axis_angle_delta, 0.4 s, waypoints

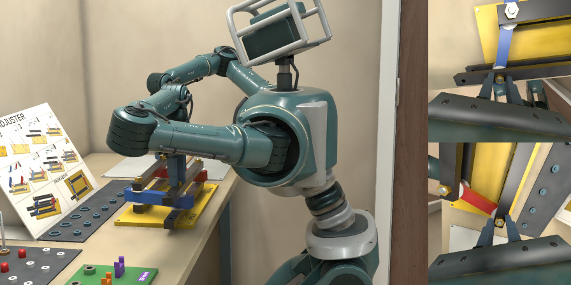R 397 -157 110, 0 0 -100, 85 52 0, 25. L 283 112 111, 0 0 -100, -33 -94 0, 25. Base. Camera -96 1515 516, 19 -96 -21, -98 -19 -2

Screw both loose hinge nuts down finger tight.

right position: 0.0 0.0 0.0; rotation: 0.00 0.00 1.00 49.0
left position: 0.0 0.0 0.0; rotation: 0.00 0.00 1.00 48.9
